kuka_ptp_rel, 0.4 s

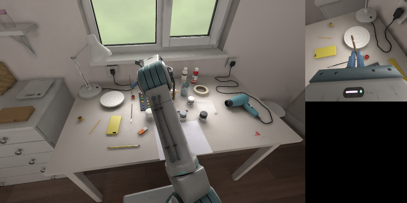R joints -14 48 -30 74 73 72 71, 729 120 906, 22 68 -70, 95 -31 0, 5. Torso joints 402. Base. Head -11 42. Camera 6 134 1420, 72 -14 -67, -20 -98 0

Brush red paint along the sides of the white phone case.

PTP_REL {A1 3.70, A2 7.50, A3 1.17, A4 -13.80, A5 -0.16, A6 2.25, A7 5.64}
GRIP(0.4)
